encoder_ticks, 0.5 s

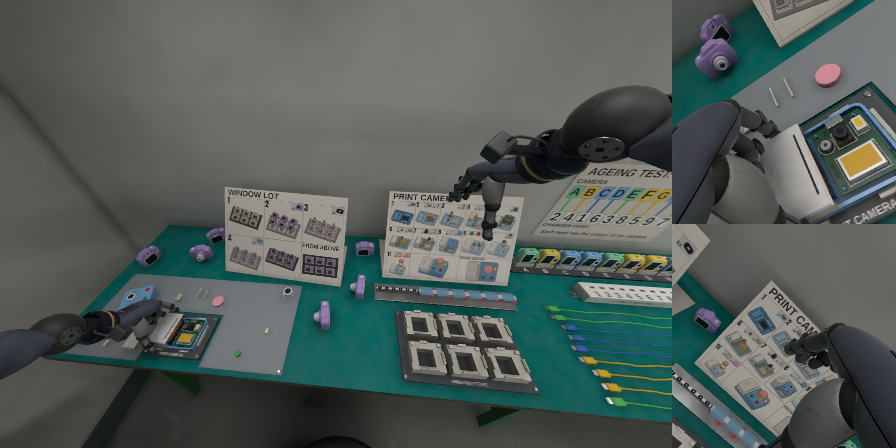R joints -4 119 20 126 95 -58 50, 451 -307 387, 0 0 -100, 100 0 0, 96, tips 15 -12 123, 21 106 124, 4 106 125, -13 107 122, -28 104 102. L joints 78 81 -115 97 89 -16 3, 469 428 37, -3 -12 -99, -98 21 0, 59, tips 15 4 125, 15 -95 126, 7 -45 62, -10 -43 56, -22 -42 51. Torso joints 740. Base. Camera 134 -9 657, 76 -8 -65, -11 -99 0
2006,3402,2273,3481,3126,1388,2613,96,15,-12,123,21,106,124,4,106,125,-13,107,122,-28,104,102,2933,2974,743,3152,3063,1860,2082,59,15,4,125,15,-95,126,7,-45,62,-10,-43,56,-22,-42,51,740,0,0,2048

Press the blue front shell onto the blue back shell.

2005,3403,2274,3482,3125,1389,2615,96,15,-12,123,21,106,124,4,106,125,-13,107,122,-28,104,102,2956,3002,767,3181,3056,1811,2089,63,15,7,125,15,-100,126,7,-44,71,-10,-40,62,-21,-39,58,740,0,0,2048
